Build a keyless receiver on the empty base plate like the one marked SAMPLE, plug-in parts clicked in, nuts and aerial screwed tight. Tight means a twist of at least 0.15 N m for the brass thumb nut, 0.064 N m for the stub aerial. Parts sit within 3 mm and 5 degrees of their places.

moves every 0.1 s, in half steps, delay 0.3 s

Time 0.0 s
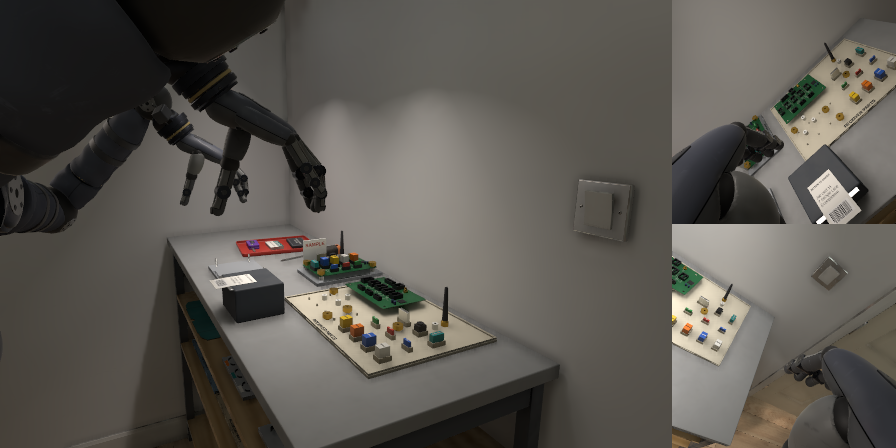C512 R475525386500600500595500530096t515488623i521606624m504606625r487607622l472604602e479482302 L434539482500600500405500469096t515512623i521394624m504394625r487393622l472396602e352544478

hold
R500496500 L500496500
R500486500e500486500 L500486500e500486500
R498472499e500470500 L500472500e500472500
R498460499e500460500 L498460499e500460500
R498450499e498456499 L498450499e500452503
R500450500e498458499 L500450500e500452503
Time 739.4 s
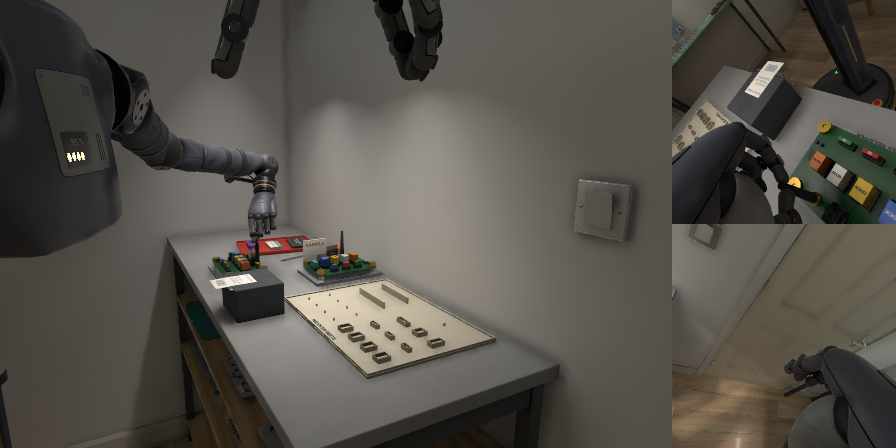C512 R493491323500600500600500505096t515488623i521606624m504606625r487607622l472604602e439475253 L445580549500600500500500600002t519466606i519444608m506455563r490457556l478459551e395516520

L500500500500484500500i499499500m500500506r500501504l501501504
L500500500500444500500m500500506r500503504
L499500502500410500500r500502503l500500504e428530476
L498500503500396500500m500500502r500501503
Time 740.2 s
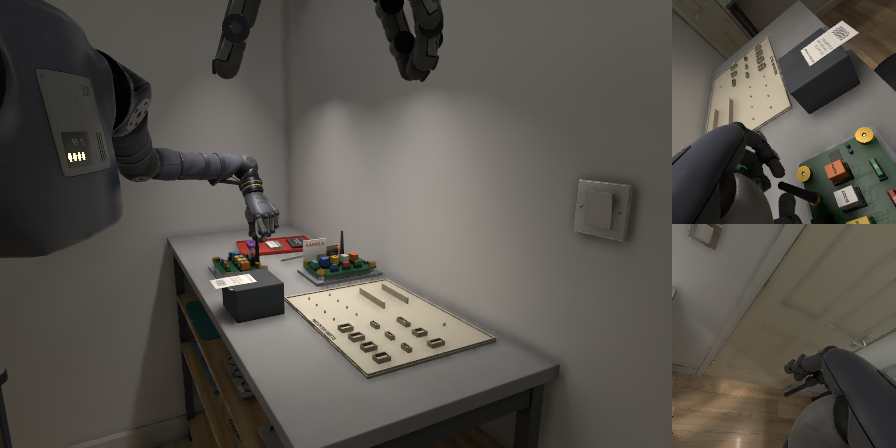C512 R493491323500600500600500505096t515488623i521606624m504606625r487607622l472604602e439475253 L445580549500600500429500571008t518469606i518437608m506456573r491461564l478461559e378525512

L497500500500398500500r499499501l501500501
L498500499501400498500e459542439
L498500499501400498500r500500501e481554438
L501500498500400500500
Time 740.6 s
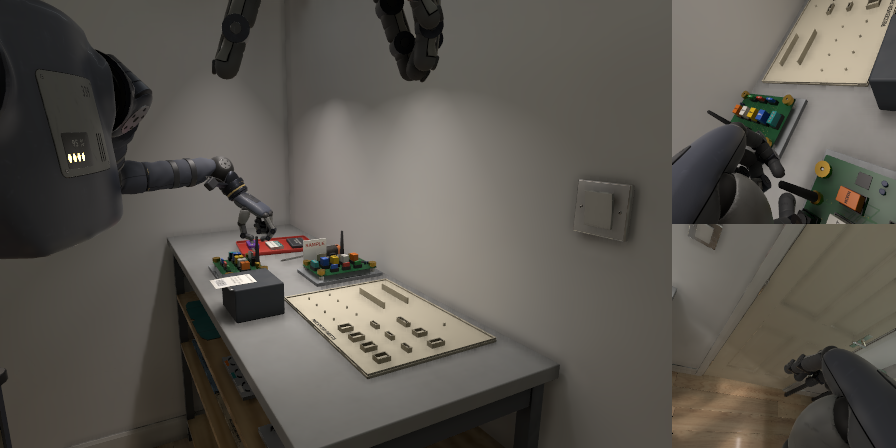C512 R493491323500600500600500505096t515488623i521606624m504606625r487607622l472604602e439475253 L444580550499600500400499500007t518469606i518437608m506457574r490460565l479461559e362531499

L501502498500400500500e517556458
L500502500500398500500
L498500499500396500500
L498500499500396500500
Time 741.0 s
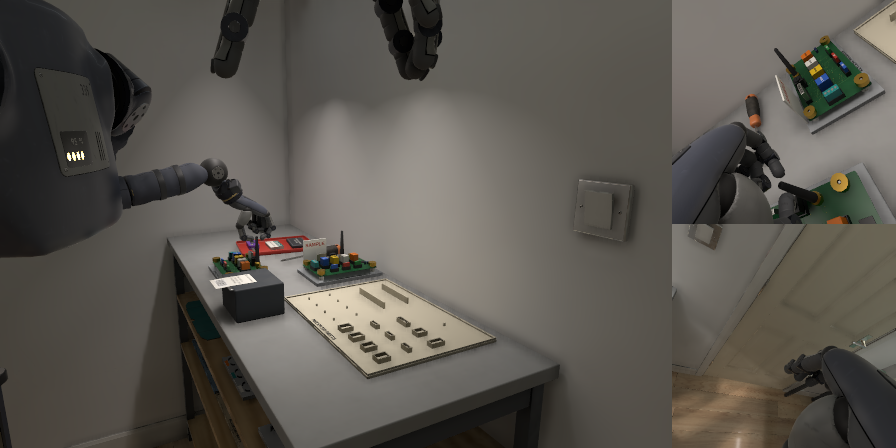C512 R493491323500600500600500505096t515488623i521606624m504606625r487607622l472604602e439475253 L444580549500600500428500431007t518469606i518437608m506457574r490460566l479461560e361543488

L498502499499396502500
L500502497499396502500
L501502498500406503500
L501502498499444504500
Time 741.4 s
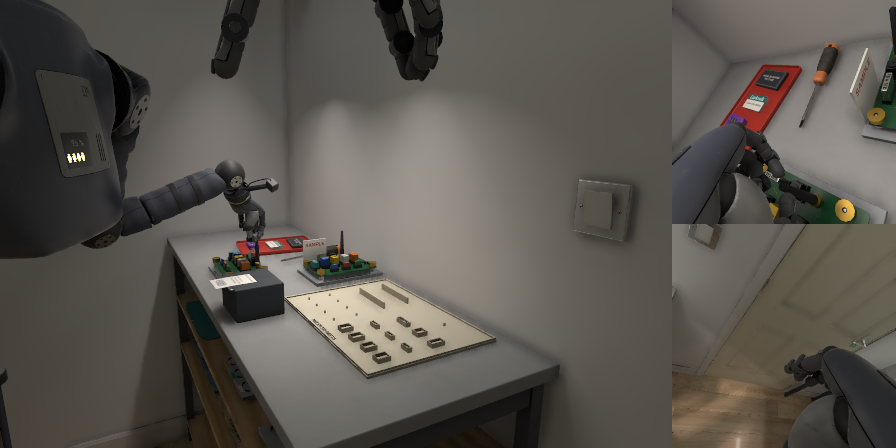C512 R493491323500600500600500505096t515488623i521606624m504606625r487607622l472604602e439475253 L443580549501600500498500400007t518469606i518437608m506457574r490460566l479461560e377556483

L500500500498480503500
L497500500
Lt500495500i501505500
hold
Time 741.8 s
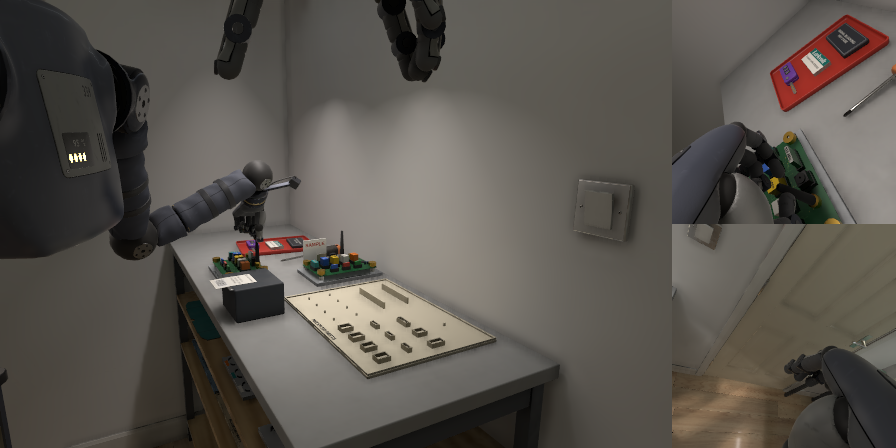C512 R493491323500600500600500505096t515488623i521606624m504606625r487607622l472604602e439475253 L444580549500600501542501409007t518469606i518437608m506457574r490460566l479461560e390560483

Li501505500
Lt500503500i500505500
Li500505500
Li500505500
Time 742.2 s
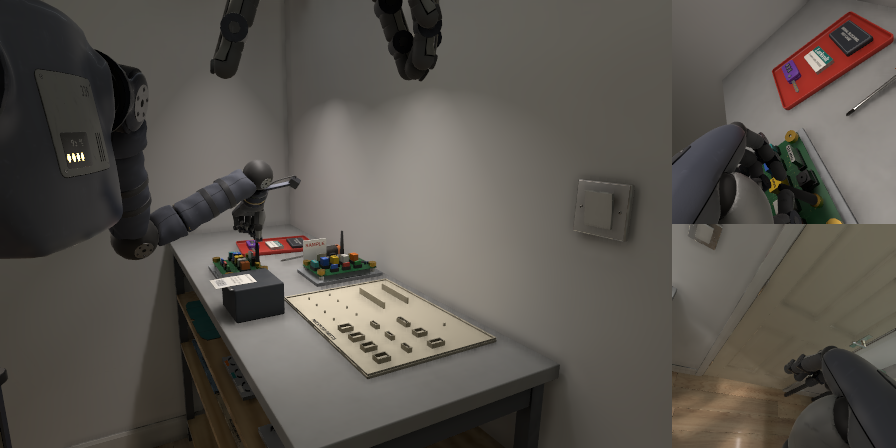C512 R493491323500600500600500505096t515488623i521606624m504606625r487607622l472604602e439475253 L443580549500600500542500409002t518465607i519441608m506456574r490460566l479461560e390560484

Lt500501500i500503500
Lt500496498i501503498r500500499l500500499
Lt501491496i502506495m500500497r500500497l500500497
Lt501487494i502510493
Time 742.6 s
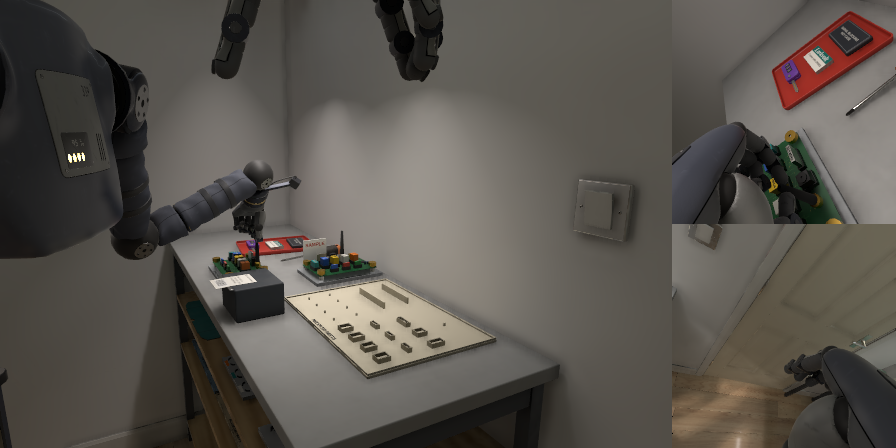C512 R493491323500600500600500505096t515488623i521606624m504606625r487607622l472604602e439475253 L443580549500600500542500409002t518469606i519446608m506456574r490460566l479461560e390560484

Lt501491496i501509494m500500497r500500497l501500497
Lm500500497r500500497l501499497
Lt501491495i499510493m500500497r500500497
Lt502490495m500500497r500500497l500500498
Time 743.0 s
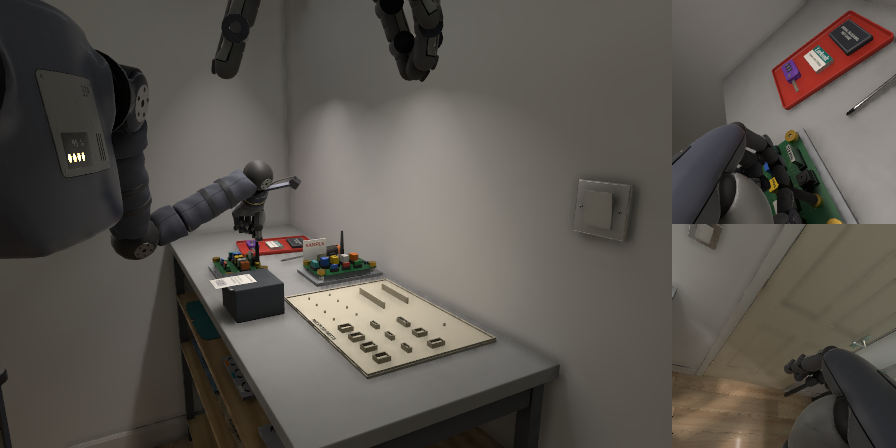C512 R493491323500600500600500505096t515488623i521606624m504606625r487607622l472604602e439475253 L443580549500600500542500409000t518465605i521447607m506456571r490460563l479461557e390560484

Lt502488494i497511493m500500497r500500497l500500498
Lt503489495m500500497l500500498
Lm500500497r499499498l500499498
L498500499500504500500t503487493i502513491m500500497l500499498
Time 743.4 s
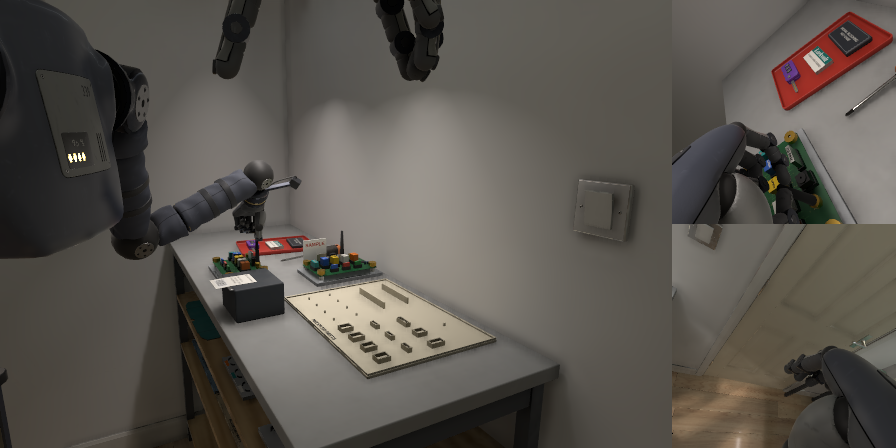C512 R493491323500600500600500505096t515488623i521606624m504606625r487607622l472604602e439475253 L443580549500600500542501409000t517464605i521447608m506456568r491460560l479460554e390560484

L498502499500516500500m500499498r500499499
L498502499500528500500i502513491r500499499l500499499
L498500499500534500500m500499499e460490500
L498502499498536499500
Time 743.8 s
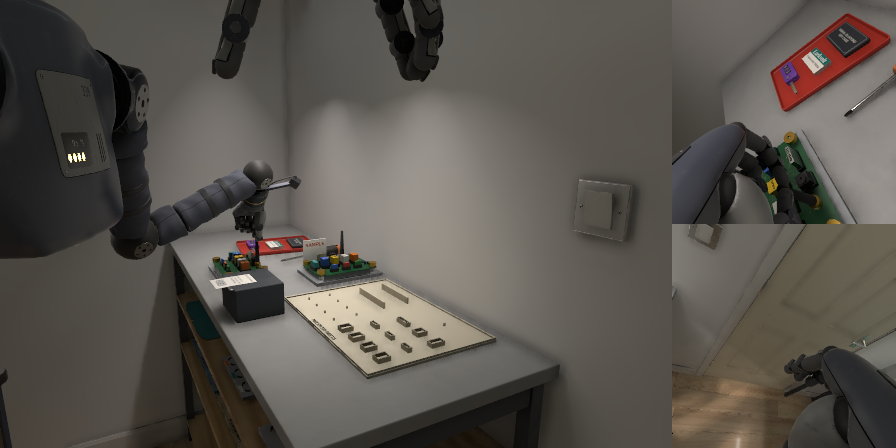C512 R493491323500600500600500505096t515488623i521606624m504606625r487607622l472604602e439475253 L443580549500600501539501408000t518465606i519446608m506456564r490459558l479459552e390560484

L498502499498536499500r500499499
L500502500500542500500
L500502500499566502500
L500502500500592500500e417454510
